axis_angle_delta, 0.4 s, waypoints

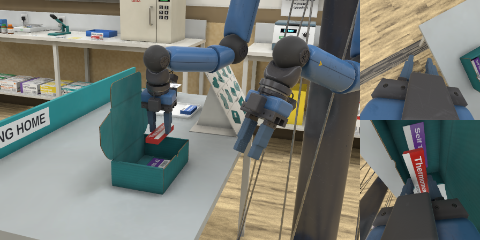R 451 -197 136, -14 -12 -98, 61 -79 1, 39. L 496 222 220, 46 -1 -89, -2 -100 0, 34. Base. Camera 1080 796 546, -55 -78 -31, -82 57 2

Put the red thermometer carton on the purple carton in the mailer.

right position: 3.4 1.8 -0.8; rotation: 0.66 0.63 -0.40 0.8; gripper: 3.4
left position: 0.0 0.0 0.0; rotation: -0.59 -0.74 -0.32 0.5
base: 0.0 0.0 0.1
